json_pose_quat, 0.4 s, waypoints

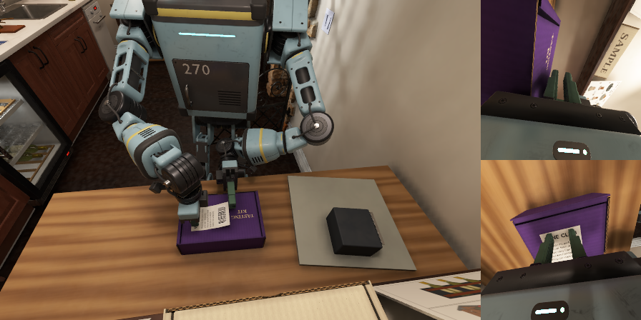R 528 8 912, 0 -1 -100, -99 -17 0, 30. L 482 113 930, 98 18 -8, 7 3 100, 12. Base. Camera 819 153 1495, -67 -4 -74, -8 100 2
{"right": {"position": [0.528, 0.008, 0.912], "rotation": [0.003, 0.764, -0.645, 0.001], "gripper": 0.030}, "left": {"position": [0.482, 0.113, 0.930], "rotation": [0.438, 0.464, 0.568, 0.520], "gripper": 0.012}, "base": [0.000, 0.000, 0.000]}

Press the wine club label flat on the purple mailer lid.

{"right": {"position": [0.525, 0.025, 0.930], "rotation": [0.005, 0.763, -0.646, -0.003]}, "left": {"position": [0.462, 0.155, 0.950], "rotation": [0.383, 0.510, 0.622, 0.454]}}
